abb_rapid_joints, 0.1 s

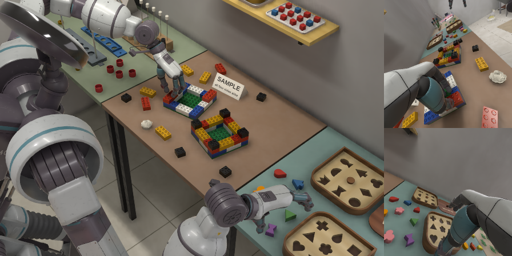R joints 38 30 34 133 38 -90 4, 599 -497 187, 37 -4 -93, 92 -11 37, 119, tips 21 -14 152, 30 130 154, 6 130 155. L joints 136 73 -118 117 104 -42 -28, 626 285 74, 0 0 -100, -48 88 0, 17, tips 21 -38 153, 30 -77 155, 6 -75 155. Torso joints 379. Base. Camera 4 -1107 1281, 34 65 -68, 89 -46 -1
T_ROB_R: MoveAbsJ [37.9,30.4,33.5,133.3,38.3,-90.3,3.5], vmax, fine, tool0;
T_ROB_R: g_MoveTo 119.0;
T_ROB_R: Set_thumb [21.3,-13.6,151.9];
T_ROB_R: Set_index [29.9,129.6,153.6];
T_ROB_R: Set_middle [5.8,130.3,154.5];
T_ROB_L: MoveAbsJ [135.8,73.1,-117.7,116.6,104.0,-41.6,-27.6], vmax, fine, tool0;
T_ROB_L: g_MoveTo 17.2;
T_ROB_L: Set_thumb [21.2,-38.2,153.3];
T_ROB_L: Set_index [29.5,-76.8,154.8];
T_ROB_L: Set_middle [5.6,-74.8,154.6];
Set_torso [378.7];
Set_base [0.0,0.0,0.0];

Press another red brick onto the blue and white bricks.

T_ROB_R: Set_thumb [21.2,-13.5,151.9];
T_ROB_R: Set_index [30.0,129.5,153.6];
T_ROB_R: Set_middle [5.7,130.2,154.5];
T_ROB_L: MoveAbsJ [135.2,73.0,-117.8,116.5,103.8,-41.1,-27.7], vmax, fine, tool0;
T_ROB_L: g_MoveTo 10.1;
T_ROB_L: Set_thumb [21.2,-43.2,153.3];
T_ROB_L: Set_index [29.5,-71.8,154.8];
T_ROB_L: Set_middle [5.6,-72.0,154.5];
Set_base [-0.1,-0.1,0.0];
